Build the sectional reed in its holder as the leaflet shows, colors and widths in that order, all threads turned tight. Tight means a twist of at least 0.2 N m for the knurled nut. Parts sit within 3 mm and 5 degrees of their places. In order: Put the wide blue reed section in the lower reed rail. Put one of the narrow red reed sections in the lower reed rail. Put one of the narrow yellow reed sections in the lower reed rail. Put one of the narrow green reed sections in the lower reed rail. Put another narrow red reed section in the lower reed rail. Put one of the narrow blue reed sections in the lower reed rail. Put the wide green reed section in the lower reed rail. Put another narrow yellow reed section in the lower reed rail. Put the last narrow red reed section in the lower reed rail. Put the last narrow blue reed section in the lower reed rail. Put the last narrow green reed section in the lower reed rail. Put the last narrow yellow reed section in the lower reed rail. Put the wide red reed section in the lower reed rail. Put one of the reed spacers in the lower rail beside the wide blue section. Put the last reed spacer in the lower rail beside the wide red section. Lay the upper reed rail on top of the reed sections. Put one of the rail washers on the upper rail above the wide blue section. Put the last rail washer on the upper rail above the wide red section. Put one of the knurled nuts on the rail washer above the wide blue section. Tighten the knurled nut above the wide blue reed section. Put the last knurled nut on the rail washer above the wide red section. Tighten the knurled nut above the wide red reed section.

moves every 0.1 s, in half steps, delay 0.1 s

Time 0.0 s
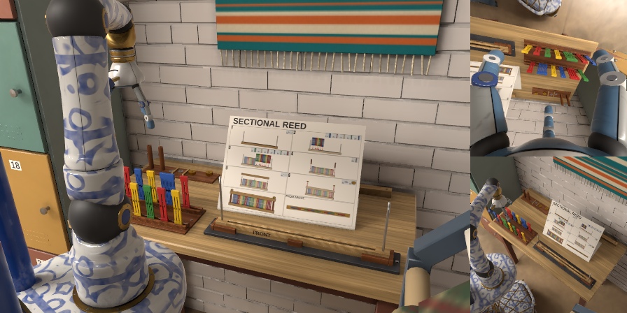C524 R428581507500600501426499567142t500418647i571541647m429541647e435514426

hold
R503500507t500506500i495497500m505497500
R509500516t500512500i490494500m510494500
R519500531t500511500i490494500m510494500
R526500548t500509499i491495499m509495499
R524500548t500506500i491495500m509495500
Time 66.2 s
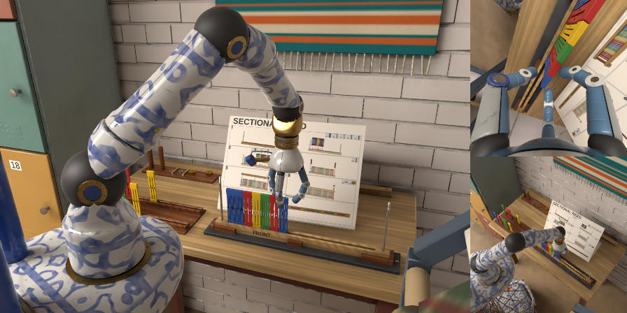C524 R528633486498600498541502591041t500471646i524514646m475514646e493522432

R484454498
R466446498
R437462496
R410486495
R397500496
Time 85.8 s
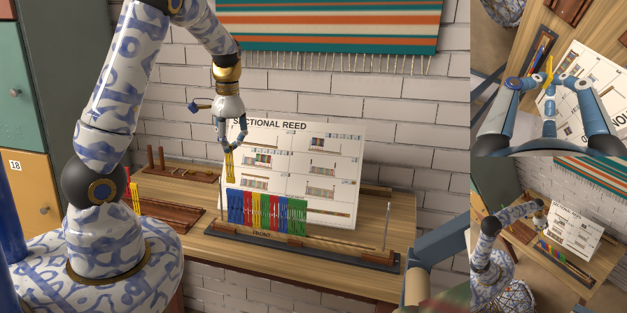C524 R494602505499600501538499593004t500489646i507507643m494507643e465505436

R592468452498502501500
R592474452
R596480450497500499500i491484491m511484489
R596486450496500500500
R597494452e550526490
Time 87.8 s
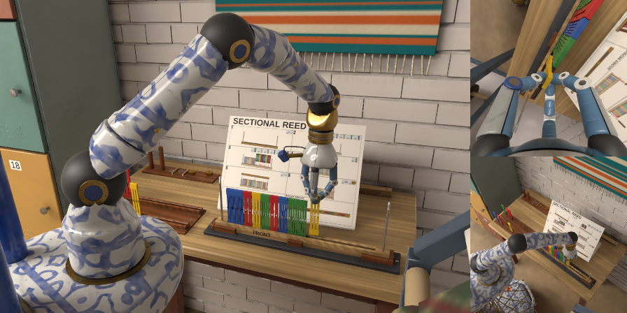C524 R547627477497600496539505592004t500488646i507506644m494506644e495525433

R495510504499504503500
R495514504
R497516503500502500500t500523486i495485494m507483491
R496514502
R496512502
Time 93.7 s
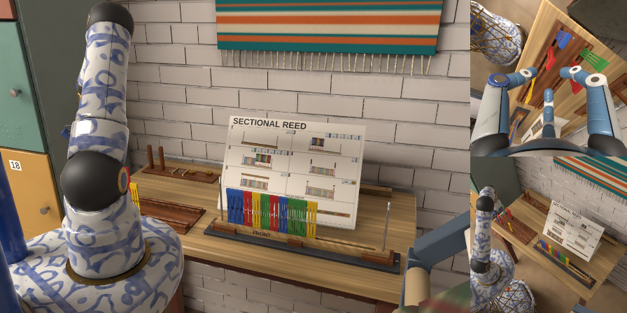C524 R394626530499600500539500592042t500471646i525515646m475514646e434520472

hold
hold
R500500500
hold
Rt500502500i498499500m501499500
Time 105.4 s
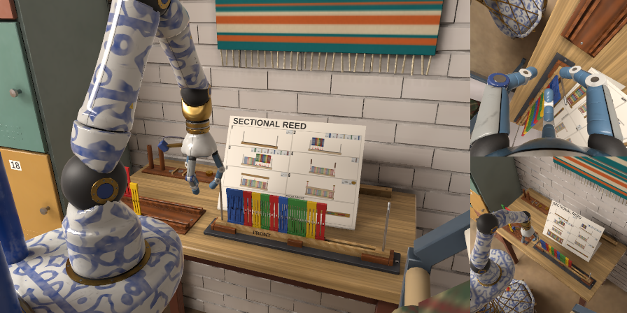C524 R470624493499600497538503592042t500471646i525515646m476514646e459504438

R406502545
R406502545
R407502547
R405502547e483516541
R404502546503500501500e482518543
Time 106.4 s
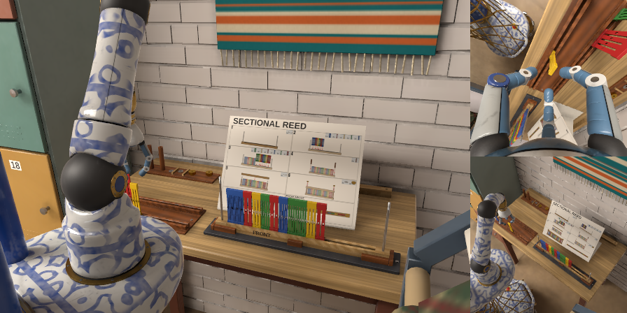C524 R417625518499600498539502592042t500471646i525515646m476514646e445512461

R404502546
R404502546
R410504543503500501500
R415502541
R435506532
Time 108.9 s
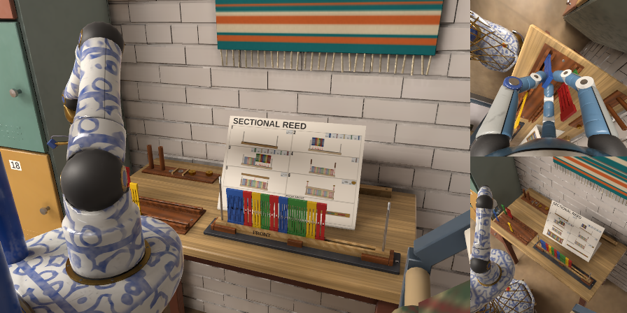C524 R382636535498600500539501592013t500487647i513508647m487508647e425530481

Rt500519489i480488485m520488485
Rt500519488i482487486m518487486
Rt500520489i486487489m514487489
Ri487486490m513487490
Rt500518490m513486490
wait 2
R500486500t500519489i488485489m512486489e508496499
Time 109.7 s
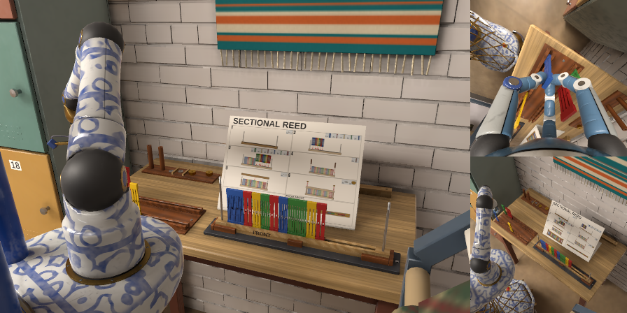C524 R381636535498600500539501592004t500488646i506506644m494506644e425530481

R504472500
R530464493m511485490
R557464485
R581468481i489484489
R594474475t500519489i484488487m516488487
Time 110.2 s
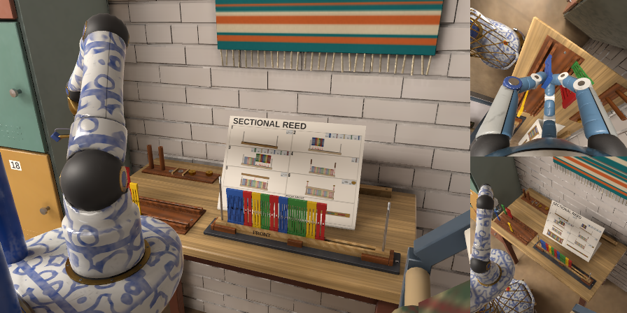C524 R388629533498600500539500592004t500488646i506506644m494506644e431525477

R598478473
R599478475
R601478476
R601480476
R599480475
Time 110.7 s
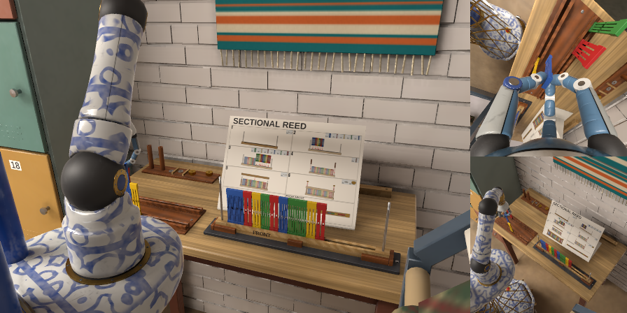C524 R415622527498600501539500592004t500488646i506507644m494507643e444514465

R599478475
R599478475
R600480474e536486459
R600480474
R600478474
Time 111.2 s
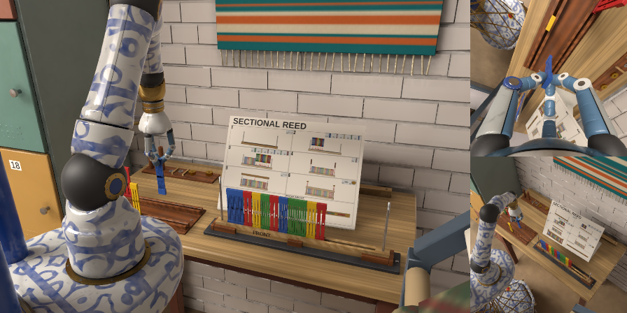C524 R443617520498600501539500592004t500488646i506507644m494507643e454509453

R599480475
R599480475500498500500
R599480475
R600478474
R601478476
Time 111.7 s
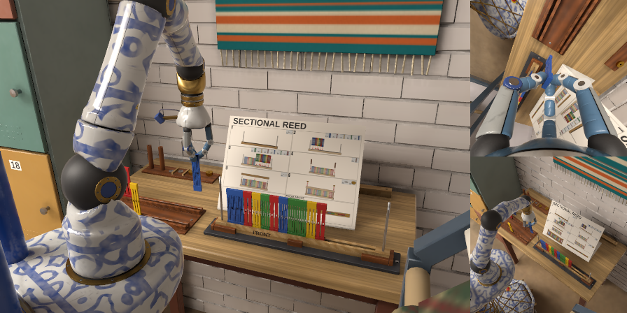C524 R471611513498600501538500593004t500488646i506507644m494507643e461506443

R600480474
R599480475
R599480475
R597480471
R597480467
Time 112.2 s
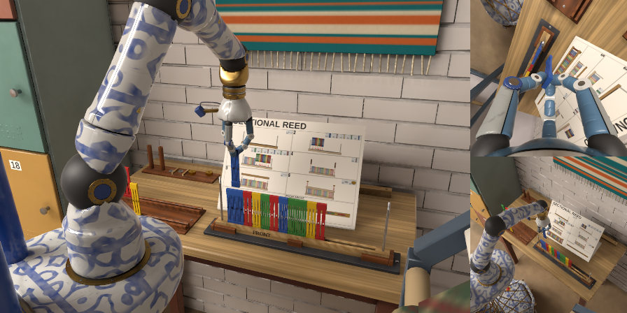C524 R498605506498600501538500593004t500488646i506507644m494507643e469508439

R597480463497502499500e539514484
R594480460e539516484
R591482454
R588480451497500499500
R588480447
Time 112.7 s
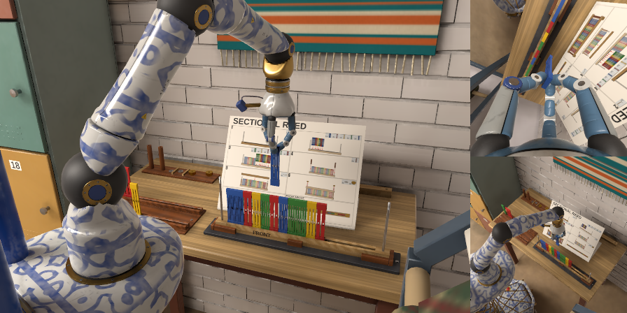C524 R525600495498600500538501592004t500488646i506507644m494507643e479512434

R587482445497500499500
R585484441497500499500
R582494443497500499500
R575522446497500499500
R563554456497500499500
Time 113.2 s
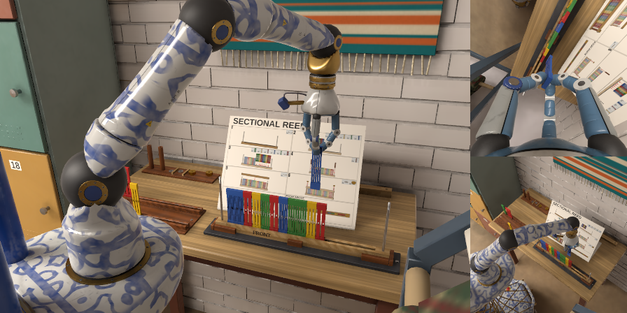C524 R549595480498600497538503592004t500488646i506507644m494507643e488518431

R539580474
R517596488
R503596497
R498586501
R498564501e516522502
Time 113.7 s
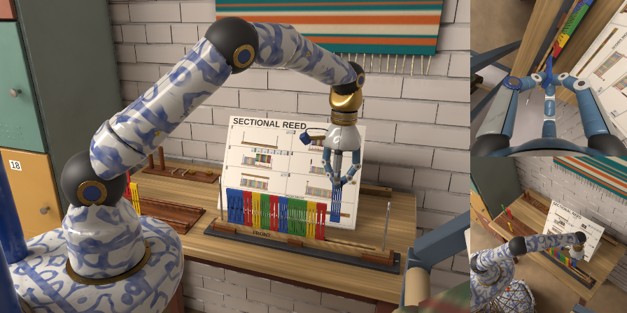C524 R559617473498600496538505592004t500488646i506507644m494507643e498527431

R498538501e512514497
R498516501
R498504501
hold
hold
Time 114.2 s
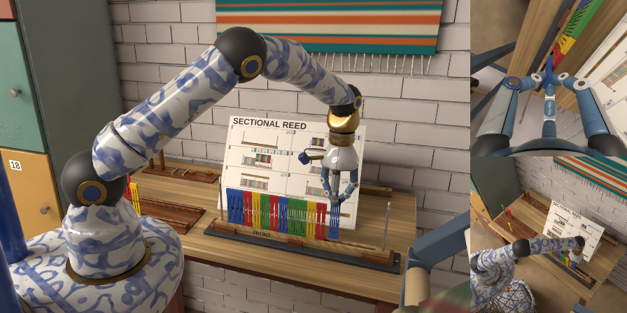C524 R558627473498600496538504592004t500488646i506507644m494507643e500531431

R496504502500502500500
R494510505
R494514505
R495516502
R496514500
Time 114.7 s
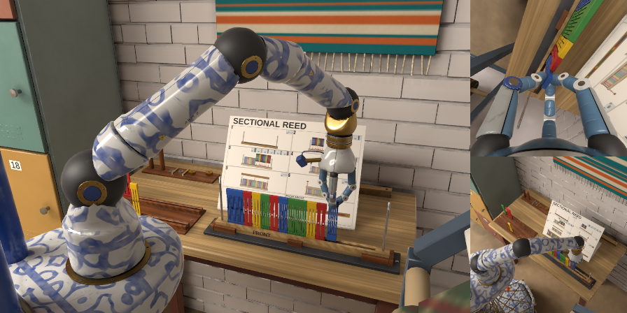C524 R557629474498600496539504592004t500488646i506507644m494507643e500531431

R496514502
R496512502
R498510501
hold
R500502500
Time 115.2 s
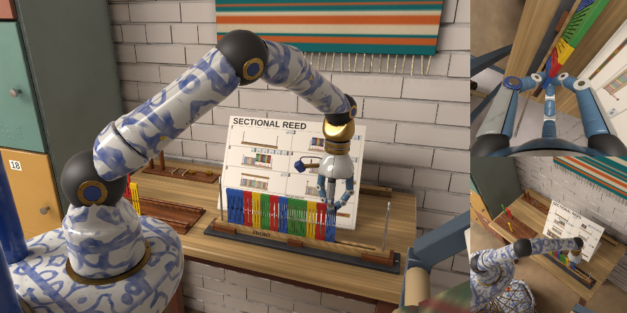C524 R556633474498600496539504592004t500488646i506507643m494507643e501532432

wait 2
Rt500510495i492493494m508494494
Rt500501500i499500500m501500500
Rt500499500i501500500m499500500
Rt500498500i501500500m499500500
Rt500498500i502500500m498500500
Rt500498500i502501500m498501500
Rt500491499i510504501m490504501
Rt500485499i516507502m484507502
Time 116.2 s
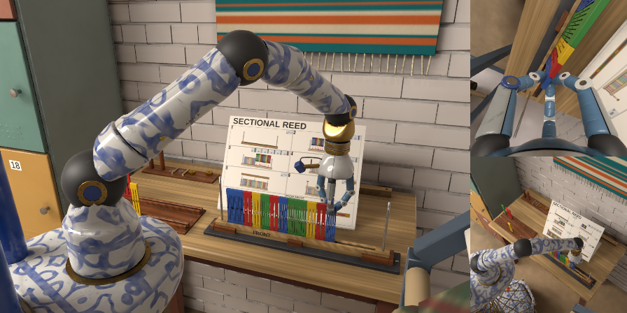C524 R556633474498600496539504592009t500485647i508508644m492508644e501532432

Rt500488500m486506502
hold
Ri505501501m496501501
hold
hold
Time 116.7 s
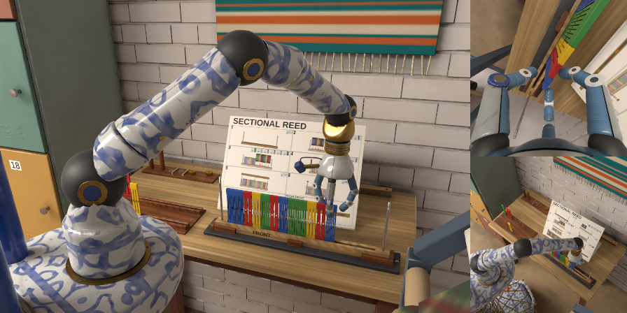C524 R556633474498600496539504592040t500471646i524515646m477514646e501532432

Rm499500500
hold
hold
R500492500
R500478500
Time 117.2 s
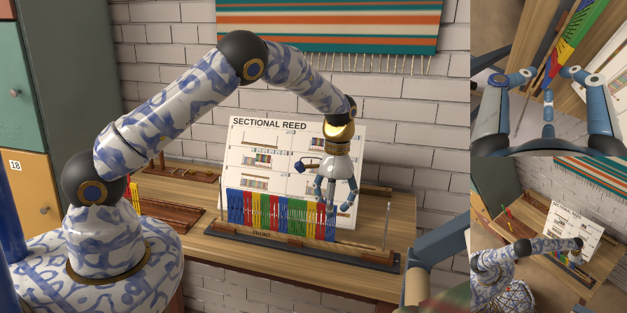C524 R556633474498600496539504592042t500471647i525514647m475514646e501532432

R490460507
R475446518
R453452532
R430476549
R415496560
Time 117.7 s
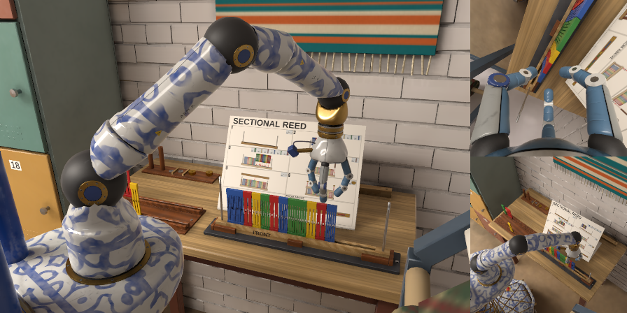C524 R551623478499600496539504592042t500471647i525514647m475514646e496525433

R411502565
R411500565
R413502564
R413502564
R413502564e475494531
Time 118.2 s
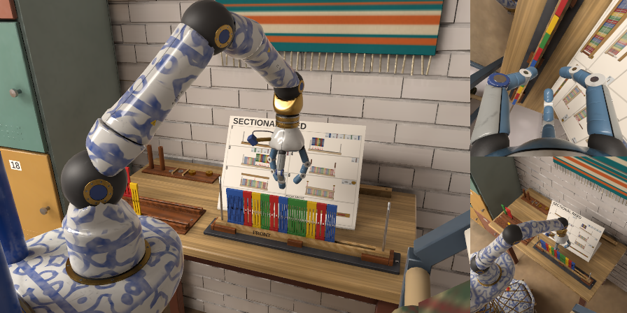C524 R527622495499600496539504592042t500471647i525514647m475514646e486519441

R412500562e475498531
R412502562e474500534
R410502563500500500500e473502537
R409502561
R409502557
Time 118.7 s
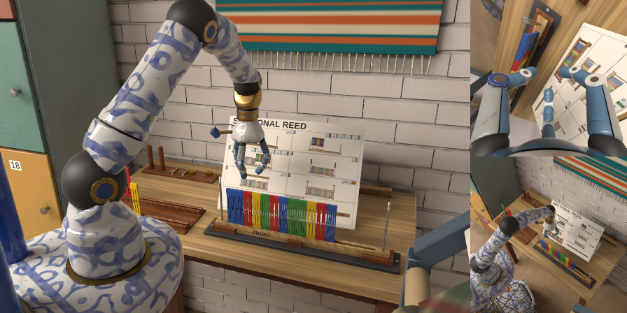C524 R502623513499600496539504592042t500471647i525514647m475514646e478519451

R408502555
R406502554
R404502550
R402502546
R402502545503500501500
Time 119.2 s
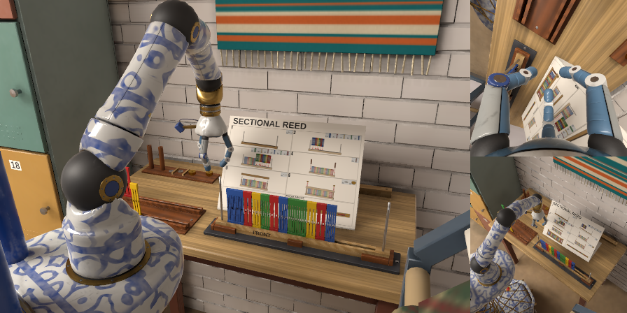C524 R476624528499600495539505592042t500471647i525514647m475514646e468520461

R401502543
R400502541
R398502537502500499500
R397502534
R396502532503498501500
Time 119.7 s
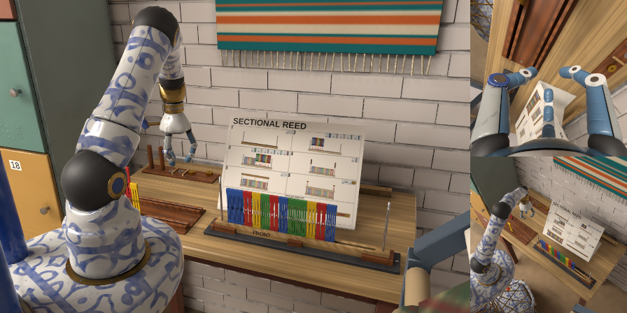C524 R448625540499600496539504592042t500471647i525514647m475514646e457523471

R397502529504498500500e460516527
R396502527
R396502527503500501500
R394502528503500501500
R396502527
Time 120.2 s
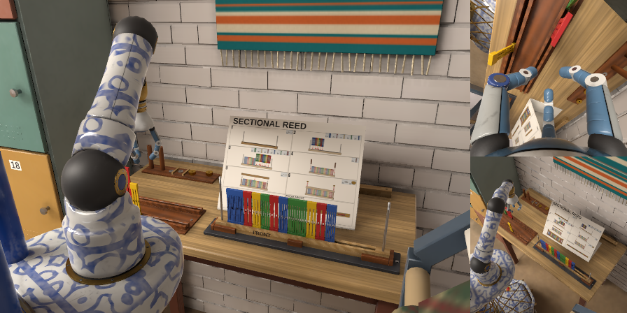C524 R418625548499600498539502592042t500471647i525514647m475514646e443529479

R397502525503500501500
R403502524504500500500
R426508520
R459516512
R485514505
